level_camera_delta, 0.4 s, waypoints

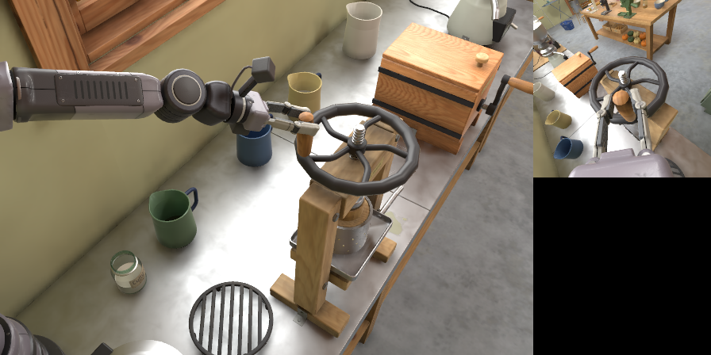R 47 504 541, 84 47 27, 30 1 -95, 24. Camera 1005, -1 76 65, 100 2 0

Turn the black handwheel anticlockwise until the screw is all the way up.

R590501435502514493490
